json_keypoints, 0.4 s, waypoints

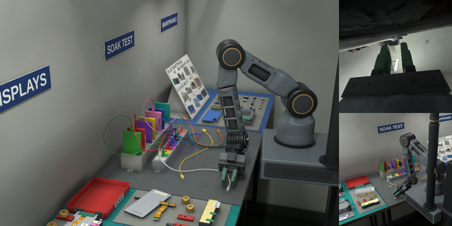R 291 210 35, 9 87 -49, -100 10 -1, 23. Base. Camera 199 1641 802, 20 -92 -34, -98 -21 0
{"arm": {"points": [280.5, 105.9, 93.4, 312.5, 208.0, 35.0, 269.7, 212.2, 34.7]}, "base": [0.0, 0.0, 0.000]}

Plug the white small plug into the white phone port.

{"arm": {"points": [278.8, 106.1, 81.9, 306.5, 208.7, 23.4, 271.6, 212.0, 23.2]}, "base": [0.1, 0.0, 0.000]}
